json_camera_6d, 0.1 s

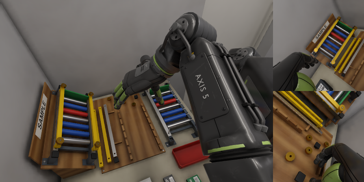R -26 -5 1027, 6 68 73, -95 25 -16, 32, tips 15 24 125, 24 70 126, 7 70 125, -10 40 66, -22 39 60. L 11 27 435, 7 72 69, 99 5 -14, 96, tips 15 12 123, 21 -106 124, 4 -106 125, -13 -107 122, -28 -104 102. Base. Camera 782, -6 -72 -70
{"right": {"position": [-0.026, -0.005, 1.027], "rotation": [0.291, 0.685, -0.667, -0.955, 0.253, -0.156], "gripper": 0.032, "thumb": [0.015, 0.024, 0.125], "index": [0.024, 0.070, 0.126], "middle": [0.007, 0.070, 0.125], "ring": [-0.010, 0.040, 0.066], "little": [-0.022, 0.039, 0.060]}, "left": {"position": [0.011, 0.027, 0.435], "rotation": [0.134, -0.696, 0.705, 0.989, 0.045, -0.143], "gripper": 0.096, "thumb": [0.015, 0.012, 0.123], "index": [0.021, -0.106, 0.124], "middle": [0.004, -0.106, 0.125], "ring": [-0.013, -0.107, 0.122], "little": [-0.028, -0.104, 0.102]}, "base": [0.000, 0.000, 0.000]}

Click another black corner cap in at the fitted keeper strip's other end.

{"right": {"position": [-0.073, 0.012, 1.019], "rotation": [0.285, 0.716, -0.638, -0.957, 0.244, -0.153], "gripper": 0.032, "thumb": [0.015, 0.023, 0.125], "index": [0.024, 0.070, 0.126], "middle": [0.007, 0.071, 0.125], "ring": [-0.010, 0.041, 0.065], "little": [-0.022, 0.039, 0.059]}, "left": {"position": [0.012, 0.027, 0.435], "rotation": [0.135, -0.696, 0.705, 0.988, 0.045, -0.144], "gripper": 0.096, "thumb": [0.015, 0.012, 0.123], "index": [0.021, -0.106, 0.124], "middle": [0.004, -0.106, 0.125], "ring": [-0.013, -0.107, 0.122], "little": [-0.028, -0.104, 0.102]}, "base": [0.000, 0.000, 0.000]}
